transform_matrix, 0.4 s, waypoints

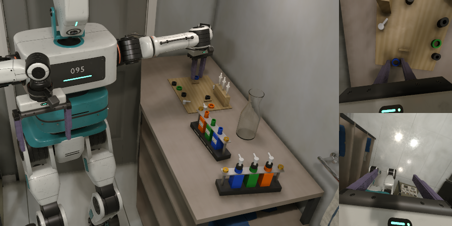R 332 -168 257, 0 0 -100, 0 -100 0, 128. L -154 735 21, 0 0 -100, 8 -100 0, 39. Base. Camera 1310 -381 1088, -67 45 -58, 49 87 10
right matrix: 1.000 0.000 0.000 0.332 0.000 -1.000 0.001 -0.168 0.000 -0.001 -1.000 0.257; gripper: 0.128
left matrix: 0.997 0.083 -0.002 -0.154 0.083 -0.997 0.002 0.735 -0.002 -0.002 -1.000 0.021; gripper: 0.039
base: 0.000 0.000 0.000

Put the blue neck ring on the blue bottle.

left matrix: 0.996 0.084 -0.003 -0.154 0.084 -0.996 0.002 0.735 -0.002 -0.002 -1.000 0.021; gripper: 0.025
